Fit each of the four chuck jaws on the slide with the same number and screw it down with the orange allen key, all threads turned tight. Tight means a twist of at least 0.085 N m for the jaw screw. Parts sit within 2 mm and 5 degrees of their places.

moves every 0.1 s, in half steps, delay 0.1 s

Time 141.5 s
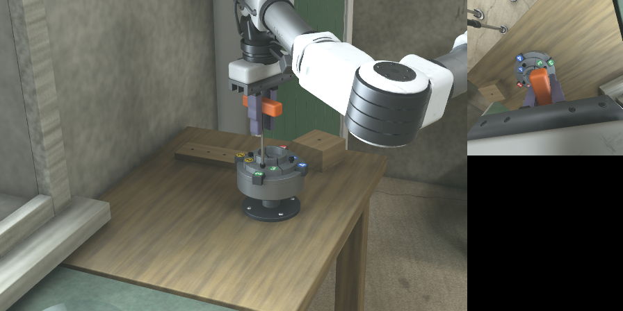C525 R510625548499600501424500435019e546583467

hold
R500494500500502500500
R500488500500498500500
R500488500500458500500e505458497
R500494500500412500500e508446497
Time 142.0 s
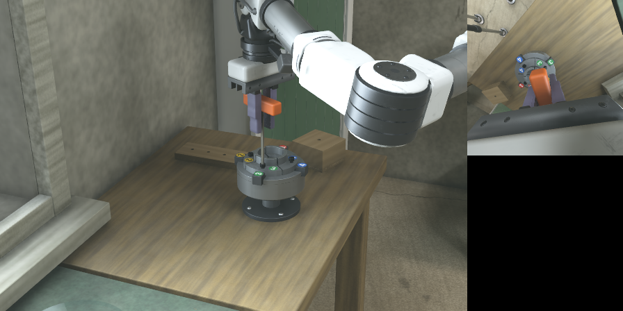C525 R510624548499600501426500433019e547579466

R500498500500390500500
R500500500501386498500
R500498500500386500500
R500498500500386500500
R500500500500386500500
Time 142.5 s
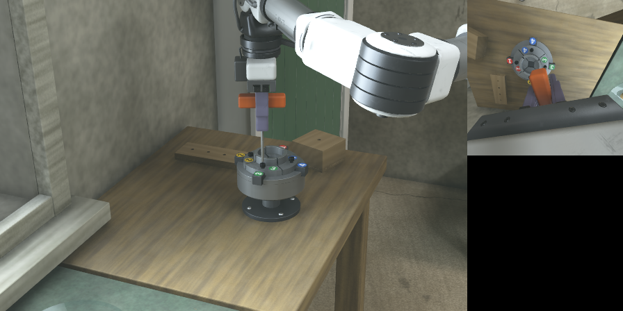C525 R510623548499600500517500402019e548571466

R500500500500386500500
R500500500500386500500
R499500502500386500500
R500500500500386500500e503482503
R500500500502386501500e504494498
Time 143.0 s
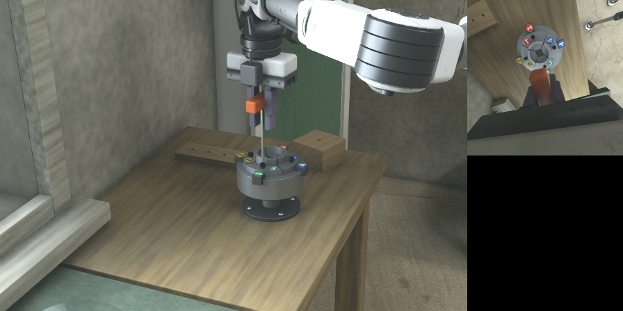C525 R510623549499600500594501467019e549564467

R500500500502386501500
R500500500500386500500
R500500500500386500500
R498500499500386500500
R498498499500386500500
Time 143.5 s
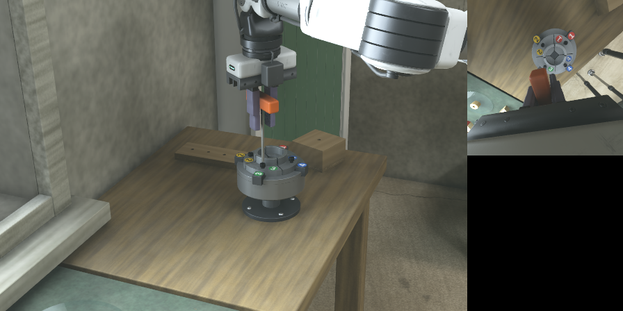C525 R510624548499600500575501566019e551558468

R500498500500386500500e506476505
R500500500500386500500e502492501
R500500500500386500500e497516495
R500500500500386500500
R500500500500386500500e502494501
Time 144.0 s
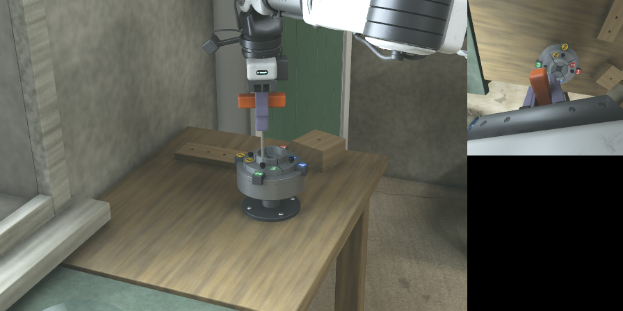C525 R509623548499600500479499598019e551556468

R500500500500386500500e498506499
R500500500500388500500
R500502500500388500500e505478507
R502504501500396500500
R503506500500448500500
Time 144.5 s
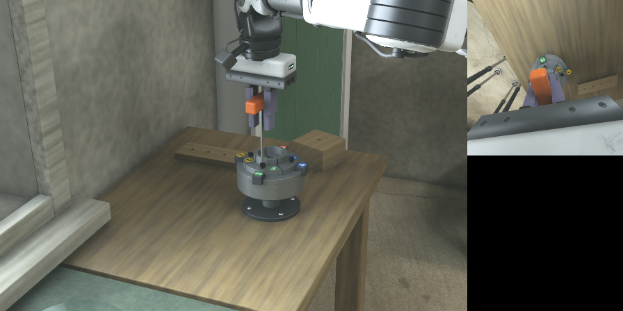C525 R509624548499600501405499531019e552552469

R500508497500510500500
R498506499500566500500
R500502500500602500500
R500500500500616500500
R500502500500618500500e491540492
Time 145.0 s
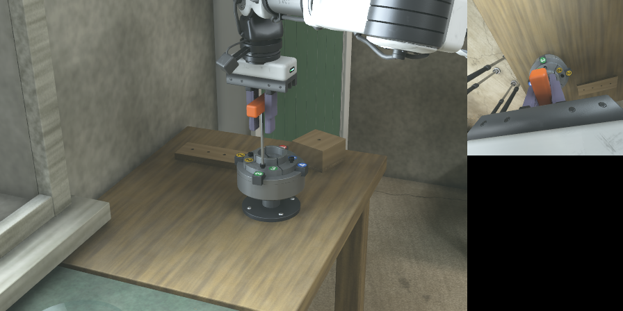C525 R510625548499600501425499566019e551557468

R500502500500618500500
R500502500500620500500
R500502500500620500500
R500502500500620500500e497516497
R500502500500620500500
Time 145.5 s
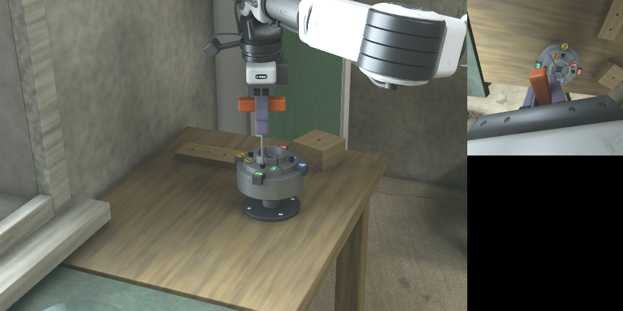C525 R509625548499600500525500597019e549565467

R500502500500620500500
R500502500500618500500
R500502500500618500500
R502502501500620500500
R502502501500620500500
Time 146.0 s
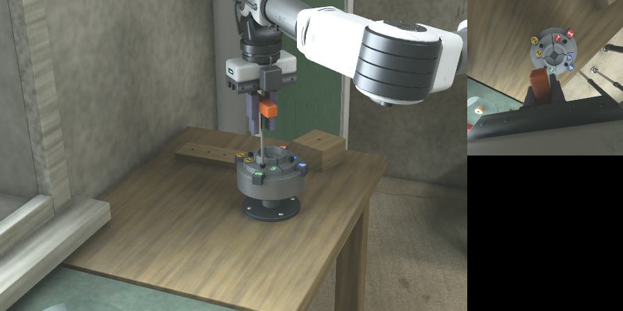C525 R510625548499600501598501521019e548571466

R500502500500620500500
R500502500500620500500
R500502500500618500500
R500502500498618499500
R500502500500620500500
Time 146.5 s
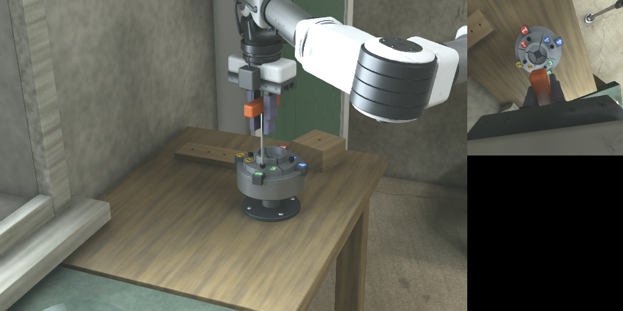C525 R510625548499600500563501422019e547576466

R500502500500620500500
R500502500500620500500
R500502500500620500500e497526500
R500502500500620500500
R500500500500608500500
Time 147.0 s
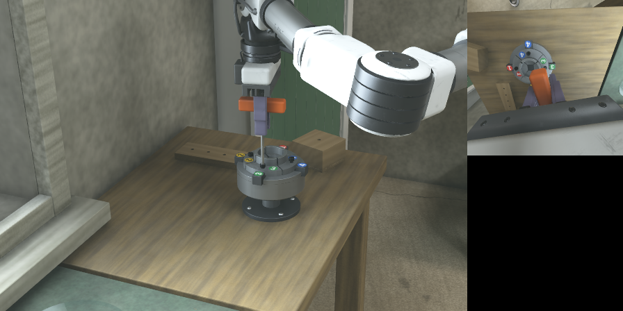C525 R510625548499600500458500409019e547581466

R500494500500556500500
R500488500500494500500
R500488500500436500500
R500494500500398500500
R500498500500382500500
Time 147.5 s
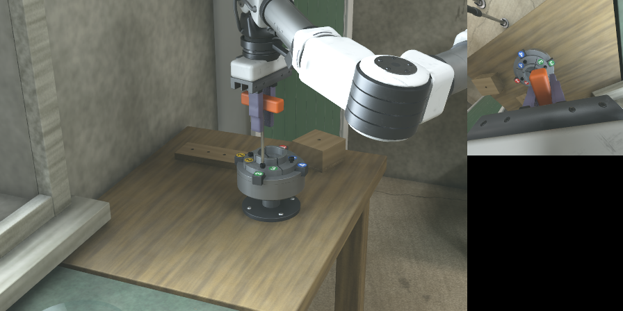C525 R510624548499600500453500412019e547579466

R499500502500380500500
R500500500500380500500
R500500500500380500500
R500500500500380500500
R500500500500380500500e504484498
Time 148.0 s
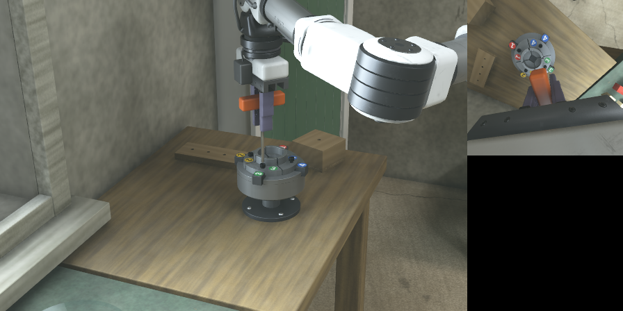C525 R510624548499600500559500419019e547573467

R500500500502378501500
R500498500502378501500
R500498500500380500500
R500500500500380500500
R499500502500380500500
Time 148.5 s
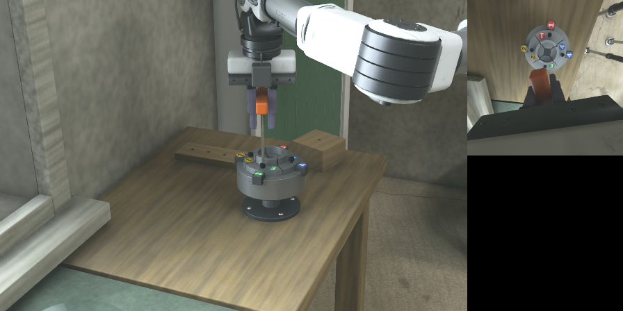C525 R510623548499600500598501517019e549566467

R498500499500380500500e504484501
R498500499502378501500e503496500
R500500500502378501500
R500498500500380500500
R500500500500380500500
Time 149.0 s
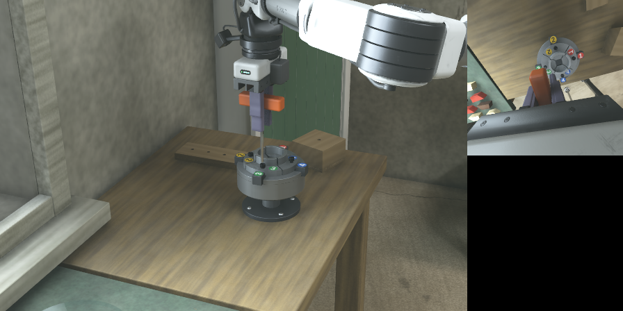C525 R509624548499600500527500596019e550561467

R500500500500380500500
R501500498500380500500
R501500498500378500500e503488503
R500500500500378500500e498508499
R500502500500380500500
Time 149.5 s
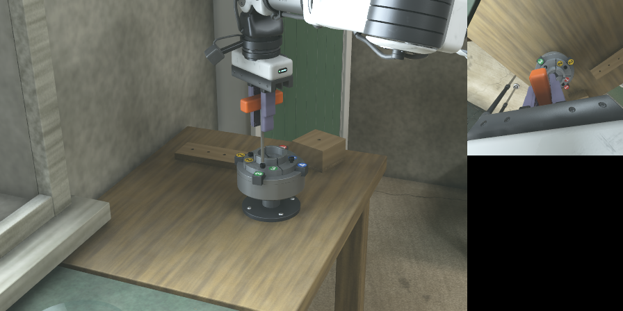C525 R510624548499600500425499566019e551556468

R500502500500388500500
R502500501500428500500
hold
hold
R498500499500500500500
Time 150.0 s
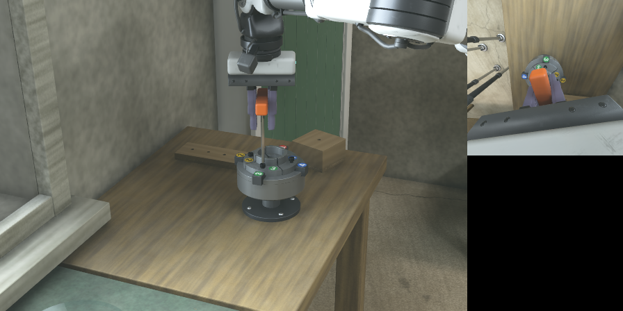C525 R510624548499600500400499507019e552552470

R500500500500502500500
R500504500500516500500e495514496
R499508502500536500500
R499506502500570500500
R500502500500602500500
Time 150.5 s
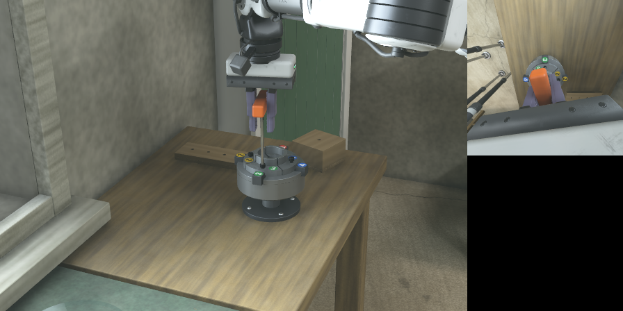C525 R509625548499600500406499535019e551555469

R500502500500618500500
R500502500500620500500
R500502500500620500500
R500502500501620498500e494540492
R500502500501620498500
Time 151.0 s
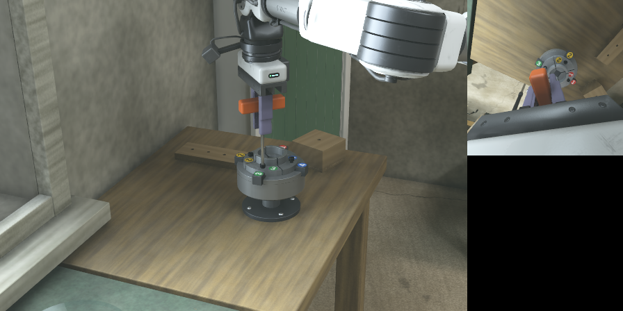C525 R509625548499600500489500599019e549564467

R499504502500620500500
R500504503500620500500
R502502501500620500500
R500502500501620498500
R500502500501620498500
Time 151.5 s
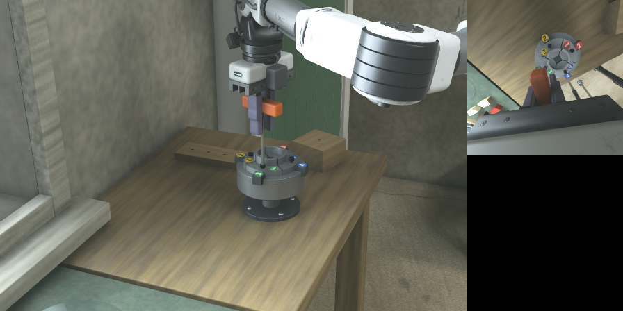C525 R510626549499600500584501554019e548571467

R502502501501622498500
R502502501500622500500
R502502501500620500500
R500502500501620498500e496528502
R500502500501620498500
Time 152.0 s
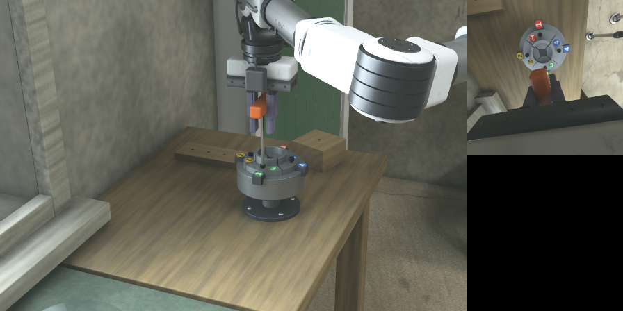C525 R510626548499600500585501448019e547576466

R502502501501620498500
R502502501500620500500
R500502503500620500500
R499502502500620500500
R500502500501622498500e501500498
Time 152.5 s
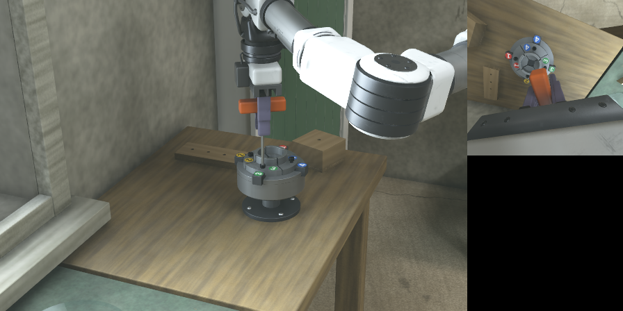C525 R510626548499600500491500400019e546581467

R500502500501622498500e503482500
R502500501500610500500
R502494501500556500500
R499488502500494500500
R499488502500436500500
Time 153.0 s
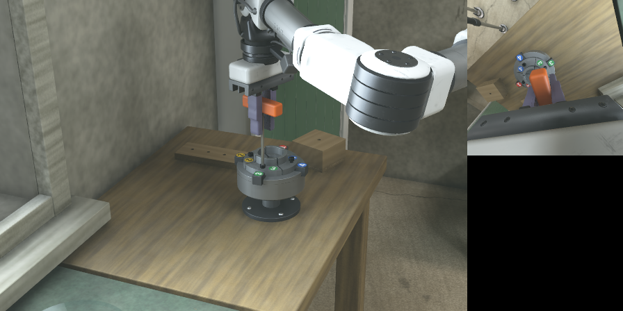C525 R510625548499600500432499426019e547578467

R502494501500398500500
R500498500500384500500
R500498500502382501500
R500500500502380501500
R500500500501378498500
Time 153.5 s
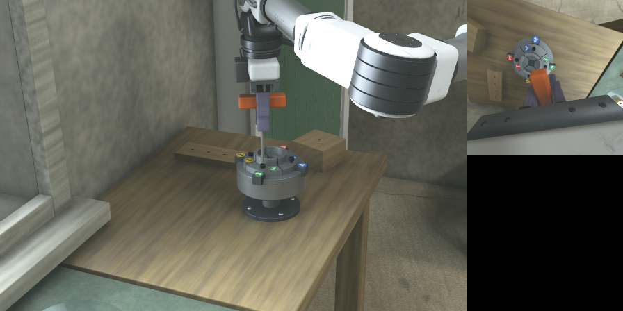C525 R510624549499600500528501404019e548572466

R500500500501378498500
R500500500500380500500
R500500500500380500500
R500500500500380500500
R498500499500380500500e503490500
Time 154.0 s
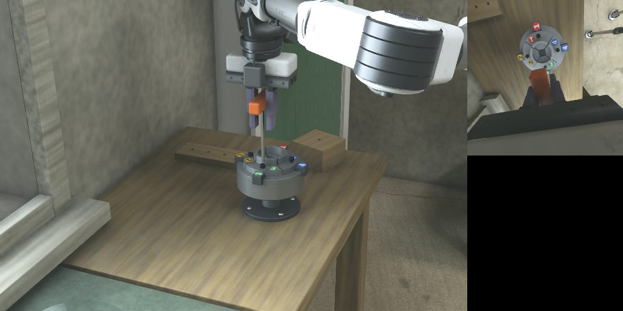C525 R510624549499600500599501484019e549564467

R498498499500380500500e502494501
R500500500500378500500
R500500500500378500500
R500500500500380500500e506472505
R500498500500380500500
